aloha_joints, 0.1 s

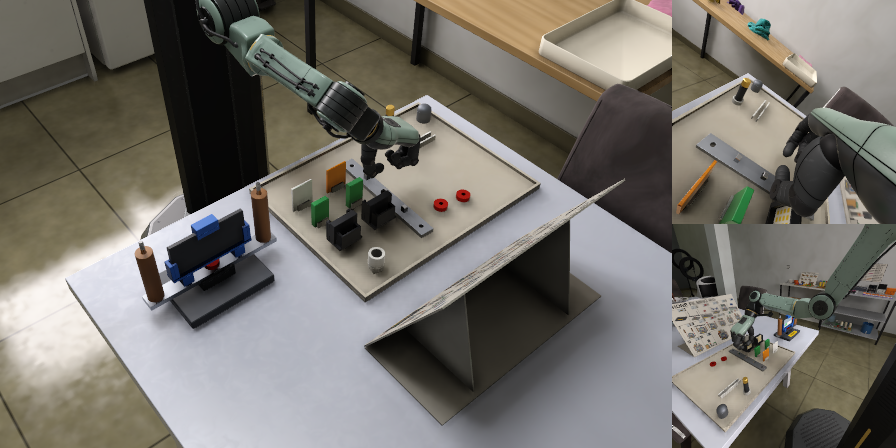R joints -38 19 72 40 -89 -86, 389 414 850, -3 4 -100, -56 83 5, 7, tips 22 37 128, 24 75 130, 8 52 89, -13 49 80. Torso joints 760. Base. Camera 1455 265 1778, -70 3 -71, 4 100 1
[-0.664, 0.332, 1.263, 0.695, -1.549, -1.503, 0.06, 0.022, 0.037, 0.128, 0.024, 0.075, 0.130, 0.008, 0.052, 0.089, -0.013, 0.049, 0.080, 0.760, 0.000, 0.000, 0.000]

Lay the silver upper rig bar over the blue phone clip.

[-0.666, 0.347, 1.124, 0.706, -1.450, -1.585, 0.06, 0.022, 0.037, 0.128, 0.024, 0.076, 0.131, 0.008, 0.052, 0.090, -0.013, 0.049, 0.080, 0.760, 0.000, 0.000, 0.000]
